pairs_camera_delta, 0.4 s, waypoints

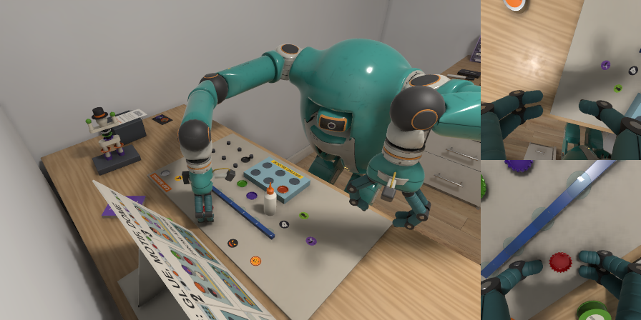R -89 135 760, 6 81 59, 6 58 -81, 47, tips 0 -33 129, 12 31 130, -12 31 130. L 282 112 567, 6 81 59, -81 -30 49, 48, tips 0 33 130, 12 -32 131, -12 -32 131. Base. Camera 557, -5 -81 -59

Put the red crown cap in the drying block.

R: position x=+0 y=+1 z=+1 rotation rx=+0.4 ry=+0.0 rz=-0.2 grip=-29 thumb thumb_x=+0 thumb_y=+16 thumb_z=+0 index index_x=+0 index_y=-13 index_z=+0 middle middle_x=+0 middle_y=-15 middle_z=+0 | L: position x=+0 y=+0 z=+0 grip=+1 thumb thumb_x=+0 thumb_y=+0 thumb_z=+1 index index_x=+0 index_y=+0 index_z=+0 middle middle_x=+0 middle_y=+0 middle_z=+0
